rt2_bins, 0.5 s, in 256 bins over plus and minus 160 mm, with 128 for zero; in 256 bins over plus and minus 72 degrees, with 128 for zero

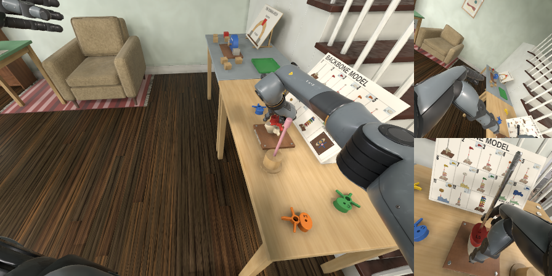R 765 -100 854, 30 12 -95, 20 -98 -6, 55, tips 17 -1 124, 28 96 126, 6 45 70, -13 42 61. L 432 419 1259, 62 -73 -28, -74 -67 10, 96, tips 17 13 122, 29 -106 123, 6 -107 125, -18 -107 121. Base. Head 16 45. Camera 128 23 1329, 68 19 -71, 28 -96 0

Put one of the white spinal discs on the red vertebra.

0 128 128 128 128 128 128 68 128 126 127 128 129 128 128 127 130 128 127 130 128 128 128 128 128 128 0 128 128 128 128 128 128 128 128 128 128 128 128 128 128 128 128 128
